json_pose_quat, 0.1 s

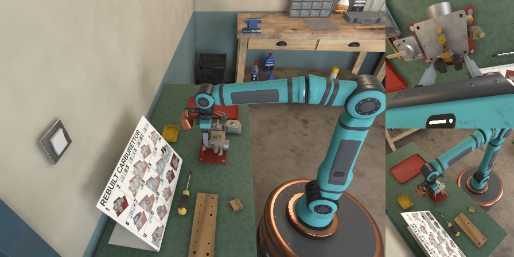R 641 90 98, 0 0 -100, -28 96 0, 62. Camera 338 846 871, 33 -67 -66, -91 -41 -4
{"arm": {"position": [0.641, 0.090, 0.098], "rotation": [0.001, 0.139, -0.990, 0.001], "gripper": 0.062}}

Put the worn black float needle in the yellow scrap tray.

{"arm": {"position": [0.641, 0.090, 0.108]}}
